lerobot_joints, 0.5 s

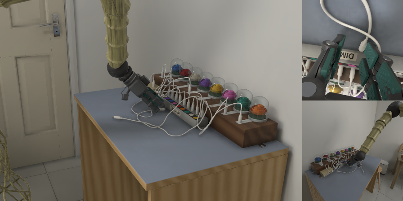R joints 107 11 35 105 -140 -56 -47, 810 -34 38, 70 -10 -71, 15 99 0, 36. Torso joints 710. Base. Camera 457 -1413 591, 22 91 -35, 97 -23 1
{"j1.pos": 107.3, "j2.pos": 10.5, "j3.pos": 35.3, "j4.pos": 105.1, "j5.pos": -140.4, "j6.pos": -55.7, "j7.pos": -46.9, "grip.pos": 32, "t1.pos": 709.7, "forward.pos": 0.0, "left.pos": 0.0, "turn_left.pos": 0.0}

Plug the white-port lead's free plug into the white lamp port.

{"j1.pos": 107.9, "j2.pos": 10.6, "j3.pos": 35.5, "j4.pos": 104.7, "j5.pos": -139.6, "j6.pos": -55.1, "j7.pos": -47.8, "grip.pos": 32, "t1.pos": 709.7, "forward.pos": 0.0, "left.pos": 0.0, "turn_left.pos": 0.0}
